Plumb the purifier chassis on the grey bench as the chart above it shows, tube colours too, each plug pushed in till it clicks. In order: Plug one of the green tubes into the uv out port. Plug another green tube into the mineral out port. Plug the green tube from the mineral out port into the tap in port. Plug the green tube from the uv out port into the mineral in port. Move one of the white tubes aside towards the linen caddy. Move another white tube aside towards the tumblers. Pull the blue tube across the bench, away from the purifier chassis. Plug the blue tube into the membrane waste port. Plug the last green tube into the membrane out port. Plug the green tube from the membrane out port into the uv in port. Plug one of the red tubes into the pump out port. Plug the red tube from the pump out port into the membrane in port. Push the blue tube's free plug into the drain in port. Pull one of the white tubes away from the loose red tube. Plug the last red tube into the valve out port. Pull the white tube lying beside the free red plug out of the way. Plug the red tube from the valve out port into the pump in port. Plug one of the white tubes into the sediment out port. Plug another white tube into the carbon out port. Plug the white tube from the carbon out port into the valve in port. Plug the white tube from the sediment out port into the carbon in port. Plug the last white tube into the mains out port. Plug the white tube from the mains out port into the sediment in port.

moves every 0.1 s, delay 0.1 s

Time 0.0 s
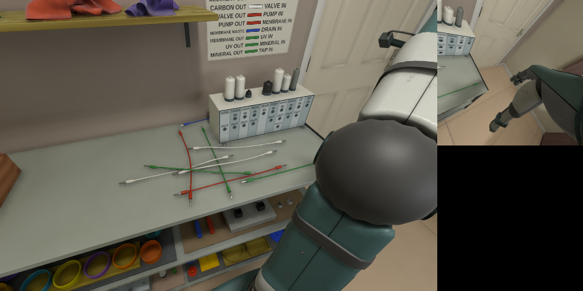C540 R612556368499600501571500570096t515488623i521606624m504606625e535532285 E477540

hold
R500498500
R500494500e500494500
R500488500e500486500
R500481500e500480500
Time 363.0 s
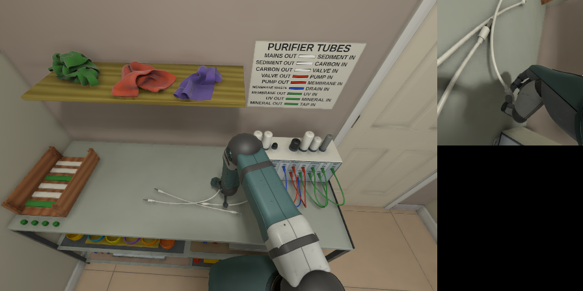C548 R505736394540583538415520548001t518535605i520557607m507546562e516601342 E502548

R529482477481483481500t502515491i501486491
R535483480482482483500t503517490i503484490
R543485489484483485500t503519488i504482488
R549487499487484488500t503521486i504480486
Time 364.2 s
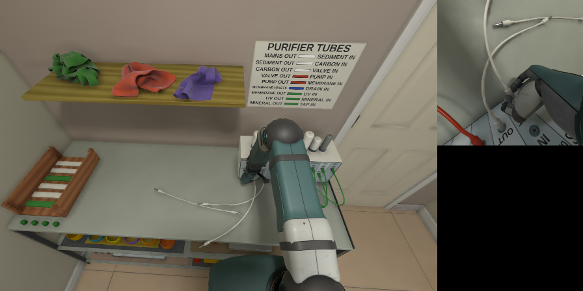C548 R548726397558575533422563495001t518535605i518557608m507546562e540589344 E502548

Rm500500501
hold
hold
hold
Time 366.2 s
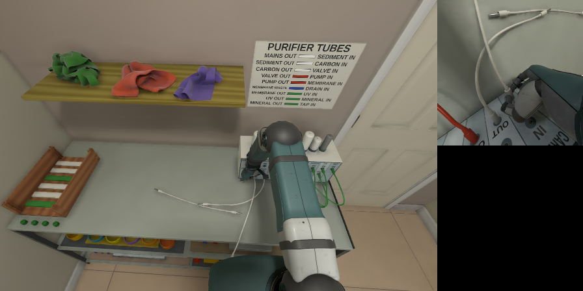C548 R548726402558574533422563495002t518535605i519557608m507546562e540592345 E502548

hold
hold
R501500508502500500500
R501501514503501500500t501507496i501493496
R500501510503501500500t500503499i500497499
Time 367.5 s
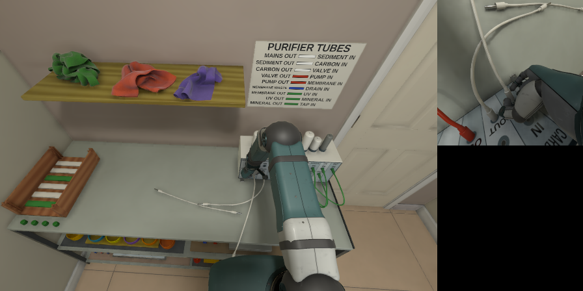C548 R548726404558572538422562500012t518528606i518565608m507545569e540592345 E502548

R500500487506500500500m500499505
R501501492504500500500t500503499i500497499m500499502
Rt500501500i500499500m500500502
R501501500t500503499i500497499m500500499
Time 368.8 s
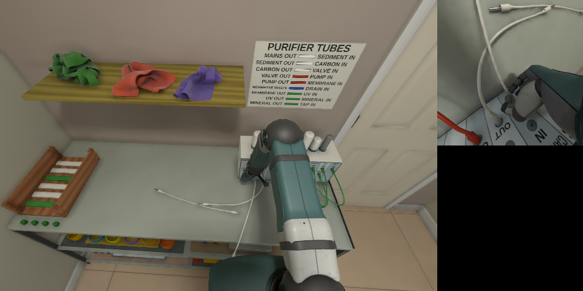C548 R548726401558570543422562504000t518535606i519556608m506543574e540590344 E502548

Rt502513492i503486491m500500497
Rt503519487i505479486
Rt503520486i505479485m500500497
R501501500m500500497
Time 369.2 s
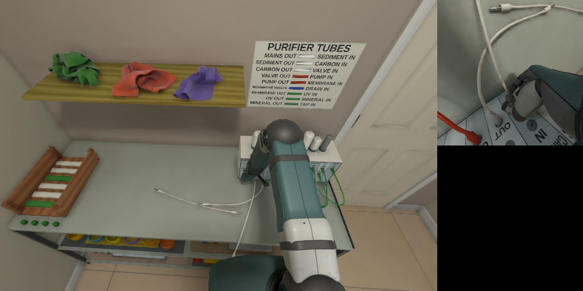C548 R548726401558570543422562504000t518537605i519554607m507543572e540590344 E502548

Rt503520487m500500497
Rm500500497
R501500501m500500497
R501500503
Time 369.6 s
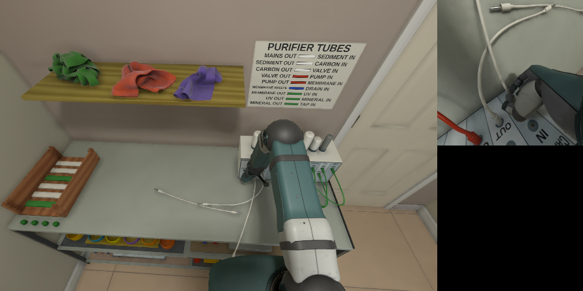C548 R548726401558570543422562504000t518538605i519554607m507544569e540590344 E502548

R500499505t503520487i505479485m500500497
R500499508
R501499509m500500497
R501498511
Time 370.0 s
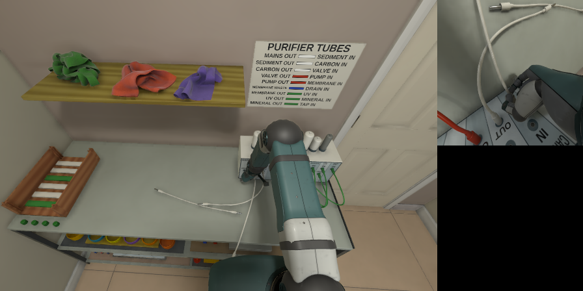C548 R548727402558570542422562504000t518538605i519554607m507544565e541591345 E502548

R501498512
R501498514m500501499
R501500513
R501499511
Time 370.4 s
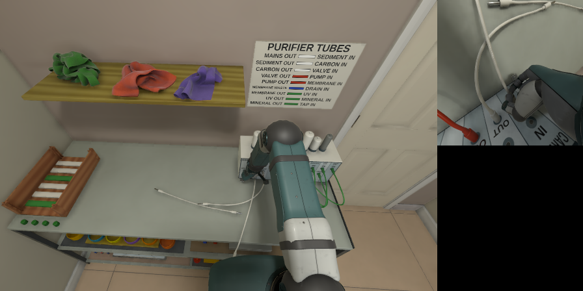C548 R548726404558570543422562504000t518538605i519554607m507544563e541592345 E502548

hold
R501499509
hold
R501499509501500500500
hold
R501499507t502518490i504482488m500500501
R500499503t500507496i501494495m500499505
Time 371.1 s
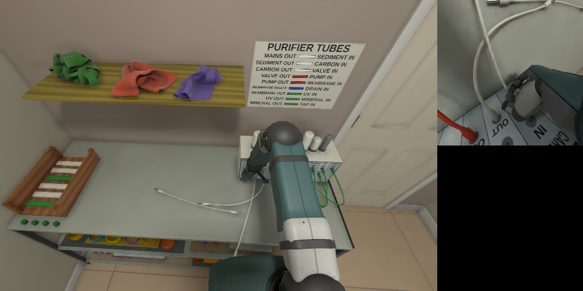C548 R548726405558570543422562504000t519538605i519554607m507545563e541592345 E502548

R500499501t499494502i499508500m500499506
Rt499491501i498513501m499499510
R498495498500499500500t499488502i498514501
R493488493500498500500i499509501
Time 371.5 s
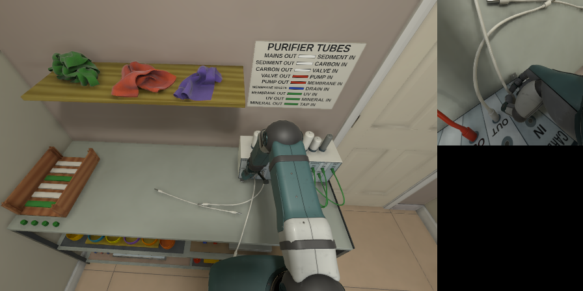C548 R548726404558569543422562504003t518534605i518560607m507543569e541591344 E502548

R488483482500500501500t500497501i500502500
R485483468501505504500
R485489456501510506500t500501500
R485499449501513507500
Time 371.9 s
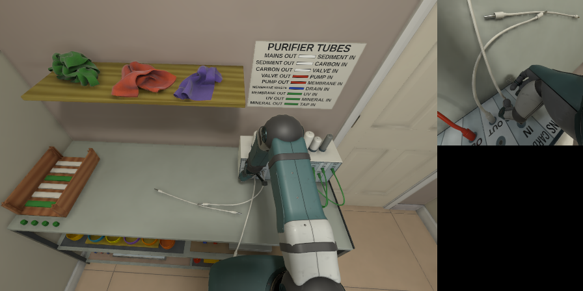C548 R544720397557570543421561506014t517526607i517568608m506543574e538583342 E502548

R486507447501515508500
R486511446501515508500
R487513446501514508500
R487515446501514509500
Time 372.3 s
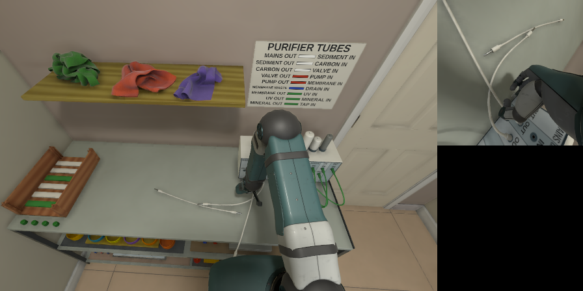C548 R538722375556576533417551524013t517527607i517568608m506543574e534579339 E502548

R486516446500513509500
R486517446500512509500
R486518447500512509500
R486518447500511509500
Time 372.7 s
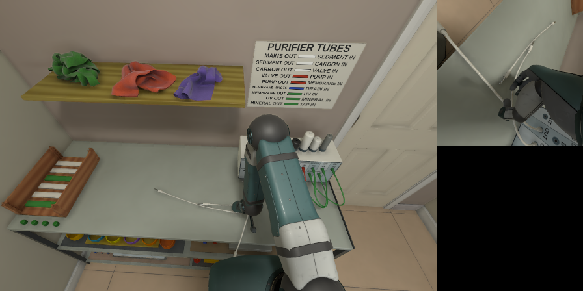C548 R532729352552582523418541540013t517527607i517568608m506543574e528584341 E502548

R486518447500510509500
R486518447500509509500
R486518450499507509500
R488518456499505508500
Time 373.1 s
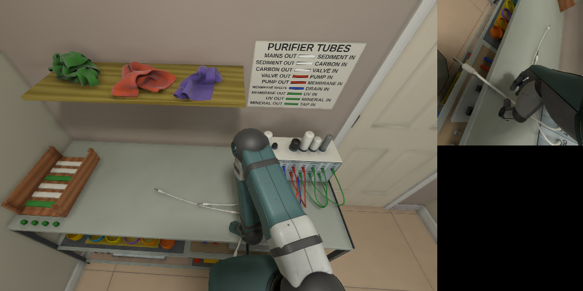C548 R526736329543589516420530552013t517527607i517567608m506543574e518599343 E502548

R491518467499503506500
R494516478499501504500
R496512488
R498507494500500501500
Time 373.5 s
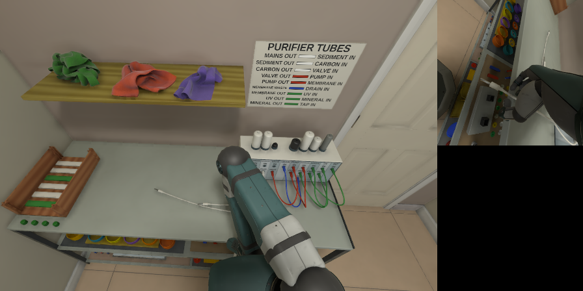C548 R523744315536592513421523556013t517527607i517567608m506543574e509614341 E502548

hold
hold
hold
R495507501495499498500
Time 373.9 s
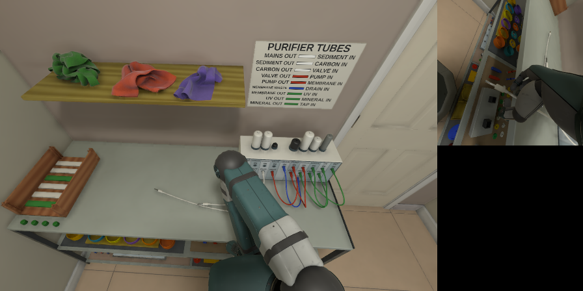C548 R522746313535593513420523556013t517527607i517567608m506543574e507617340 E502548

R491514501491498497500
R490517502490498496500
R493516501492499497500
R498513501495500498500
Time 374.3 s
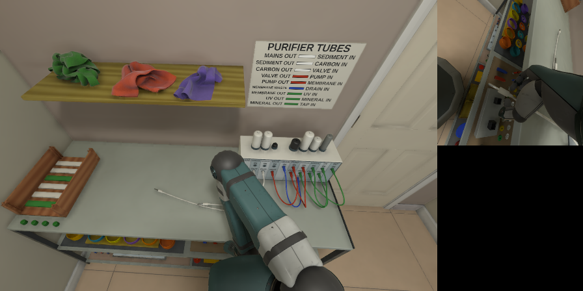C548 R520750313539592504420531552013t517527607i517567608m506543574e505615339 E502548

R501510500498501499500
hold
R501502500
R500500500
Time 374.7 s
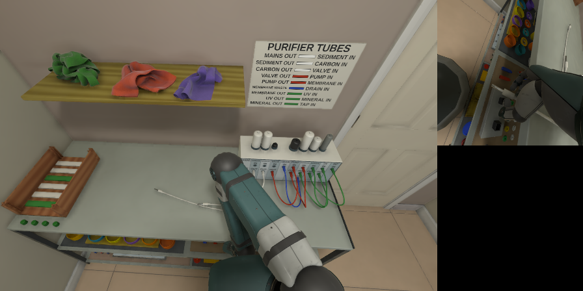C548 R519755313540592500421535551013t517527607i517567608m506543574e504617338 E502548

Rt500504500i500495500
hold
Ri500495500
Rt501502500i501495500
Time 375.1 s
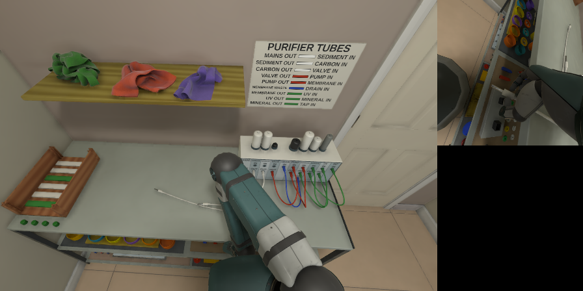C548 R519755313540592500421535551009t517529607i517564608m506543574e505618338 E502548

Rt501502500i501495500
Rt500498500i501495500
Rt499497500i500494500
Ri500494500
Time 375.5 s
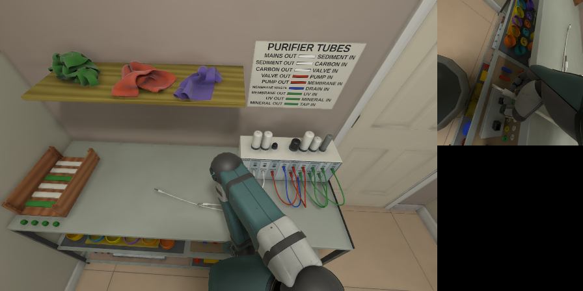C548 R519755313540592500421535551005t518531607i519559608m506543574e505617338 E502548

Ri501494500
Rt500501500i500499499
Rt501510496i501493494m500501499
Rt502519491i503486489m500500497
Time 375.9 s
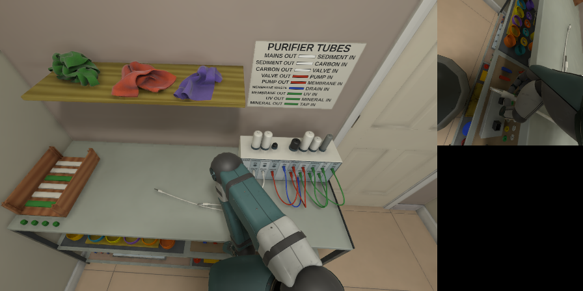C548 R519755313540592500421535551005t517528607i519554609m506543574e505617338 E502548

Rt503523487i505481485
Rm500500497
Rt503521488i505479486m500500497
Rm500500497
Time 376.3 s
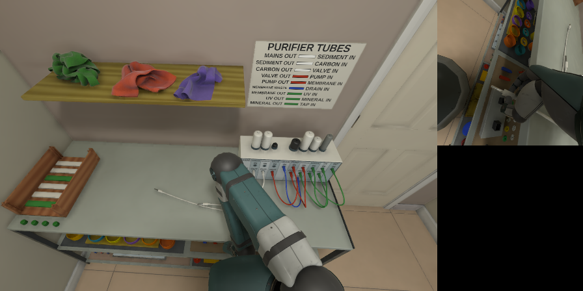C548 R519755313540592500421535551001t518533606i519555607m506543571e504618338 E502548

Ri505478485m500500497
hold
Rt502520487i505478483m500500497
R500494500499501500500
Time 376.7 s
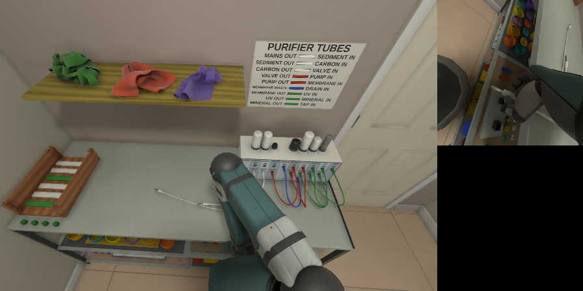C548 R519755313540592500421535551000t518534606i519555608m506544567e504617338 E502548

R499483501497503499500m500500497
R497475503491508498500
R494473505483515496500
R491473507478521493500m500501499
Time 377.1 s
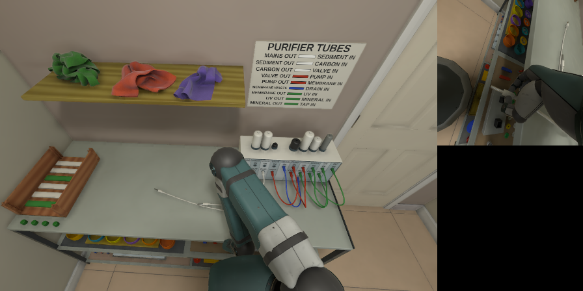C548 R519749314541591493424538553000t517534606i519555608m506544564e505609339 E502548

R489475509477524492500
R486476514483527493500
R483476520491531496500
R480476524501532500500
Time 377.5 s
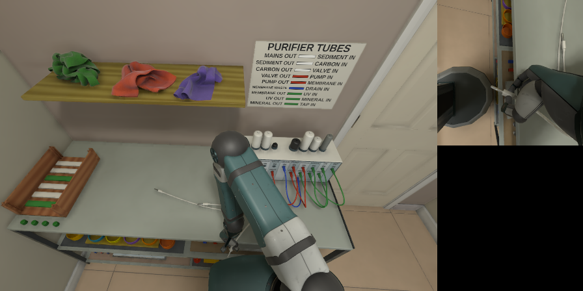C548 R514738316539580454448561560001t517534606i519555608m506544563e506591336 E502548

R479478527509530505500
R479480528514528509500
R480482529516527512500
R483483529515527513500
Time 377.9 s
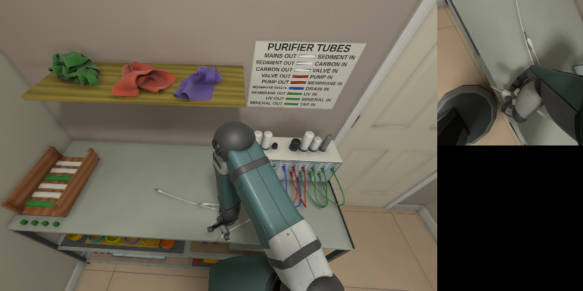C548 R504729327512586450476552582001t517534606i519555608m506544563e508581333 E502548

R488483530512528513500
R495482532509529513500
R504483533505530512500
R513484533501532510500
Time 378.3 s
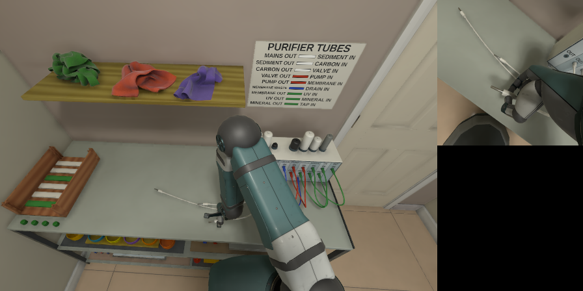C548 R498722340479592468505534594001t517534606i519555608m506544563e511576332 E502548

R520485533497532509500
R526485533495531507500
R529486533494531506500
R533487532494531506500
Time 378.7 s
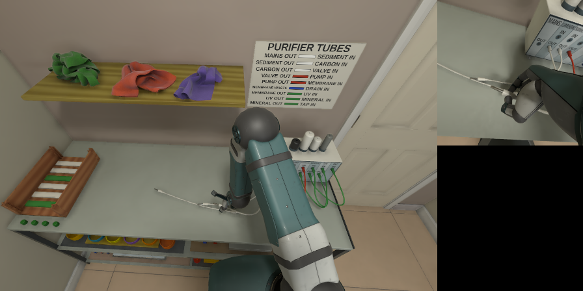C548 R504715354455587481542539582001t517534606i519555608m506544563e520571332 E502548

R535489531494530505500
R539492529494530505500
R542495526495530505500
R545497524496530505500
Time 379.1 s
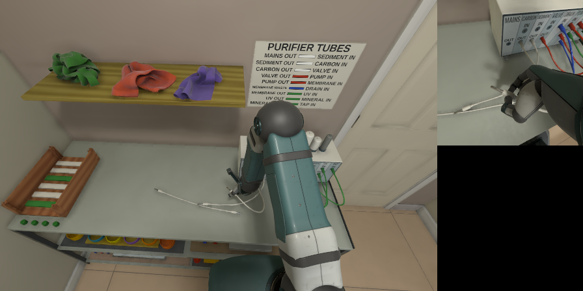C548 R517710368443582497569550553001t517534606i519555608m506544563e532568333 E502548

R549500521497529505500
R551502519497528504500
R551504519497527504500
R551504519497527504500
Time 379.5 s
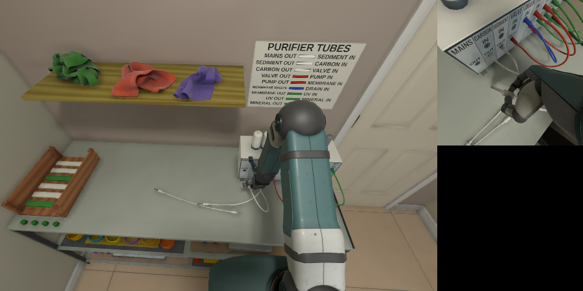C548 R536710378440578518580557518001t517534606i519555608m506544563e544569334 E502548

R551504519498527504500
R549504520498525504500
R544504521499521503500
R534504520499514502500
